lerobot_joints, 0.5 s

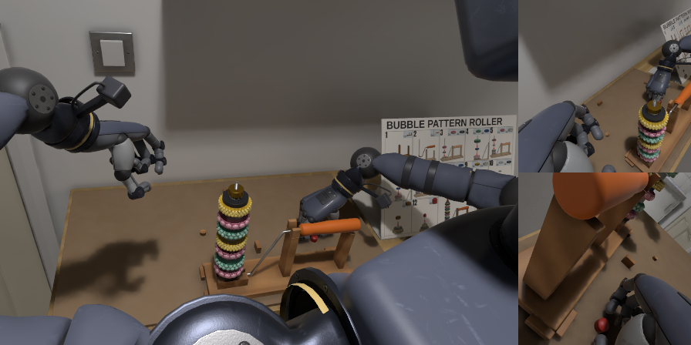R joints 58 42 -75 82 102 -61 -66, 516 -149 13, -1 0 -100, -6 100 0, 16, tips 18 25 106, 17 69 108, 6 43 75, -10 41 66, -22 39 59. L joints 116 78 -109 118 117 -52 12, 443 222 290, -23 -40 -89, -87 50 0, 20, tips 17 -23 106, 17 -71 107, 7 -43 74, -10 -40 66, -22 -39 60. Torso joints 705. Base. Camera -45 266 670, 74 -33 -58, -33 -94 11
{"right_j1.pos": 57.5, "right_j2.pos": 41.8, "right_j3.pos": -74.9, "right_j4.pos": 82.2, "right_j5.pos": 101.6, "right_j6.pos": -60.9, "right_j7.pos": -66.2, "right_grip.pos": 16, "right_thumb_x.pos": 17.6, "right_thumb_y.pos": 25.3, "right_thumb_z.pos": 106.1, "right_index_x.pos": 17.2, "right_index_y.pos": 68.8, "right_index_z.pos": 107.5, "right_middle_x.pos": 6.1, "right_middle_y.pos": 43.4, "right_middle_z.pos": 74.6, "right_ring_x.pos": -9.5, "right_ring_y.pos": 40.6, "right_ring_z.pos": 66.1, "right_little_x.pos": -21.6, "right_little_y.pos": 38.8, "right_little_z.pos": 59.3, "left_j1.pos": 116.2, "left_j2.pos": 77.8, "left_j3.pos": -109.4, "left_j4.pos": 118.0, "left_j5.pos": 117.1, "left_j6.pos": -52.1, "left_j7.pos": 12.3, "left_grip.pos": 20, "left_thumb_x.pos": 17.0, "left_thumb_y.pos": -22.5, "left_thumb_z.pos": 106.2, "left_index_x.pos": 17.3, "left_index_y.pos": -70.8, "left_index_z.pos": 107.5, "left_middle_x.pos": 6.6, "left_middle_y.pos": -43.4, "left_middle_z.pos": 73.9, "left_ring_x.pos": -9.8, "left_ring_y.pos": -39.9, "left_ring_z.pos": 66.2, "left_little_x.pos": -21.6, "left_little_y.pos": -38.7, "left_little_z.pos": 59.9, "t1.pos": 705.1, "forward.pos": 0.0, "left.pos": 0.0, "turn_left.pos": 0.0}

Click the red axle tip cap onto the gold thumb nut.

{"right_j1.pos": 56.8, "right_j2.pos": 41.4, "right_j3.pos": -74.9, "right_j4.pos": 81.3, "right_j5.pos": 101.4, "right_j6.pos": -60.4, "right_j7.pos": -67.1, "right_grip.pos": 9, "right_thumb_x.pos": 17.6, "right_thumb_y.pos": 30.3, "right_thumb_z.pos": 106.1, "right_index_x.pos": 18.1, "right_index_y.pos": 63.8, "right_index_z.pos": 107.5, "right_middle_x.pos": 6.1, "right_middle_y.pos": 43.5, "right_middle_z.pos": 74.7, "right_ring_x.pos": -9.5, "right_ring_y.pos": 40.6, "right_ring_z.pos": 66.1, "right_little_x.pos": -21.4, "right_little_y.pos": 38.8, "right_little_z.pos": 59.1, "left_j1.pos": 117.0, "left_j2.pos": 77.7, "left_j3.pos": -110.5, "left_j4.pos": 118.0, "left_j5.pos": 117.3, "left_j6.pos": -51.8, "left_j7.pos": 12.1, "left_grip.pos": 20, "left_thumb_x.pos": 16.9, "left_thumb_y.pos": -22.6, "left_thumb_z.pos": 106.2, "left_index_x.pos": 17.3, "left_index_y.pos": -71.2, "left_index_z.pos": 107.5, "left_middle_x.pos": 6.6, "left_middle_y.pos": -43.2, "left_middle_z.pos": 73.1, "left_ring_x.pos": -9.9, "left_ring_y.pos": -39.9, "left_ring_z.pos": 66.2, "left_little_x.pos": -21.4, "left_little_y.pos": -38.6, "left_little_z.pos": 60.0, "t1.pos": 706.0, "forward.pos": 0.0, "left.pos": 0.0, "turn_left.pos": 0.0}
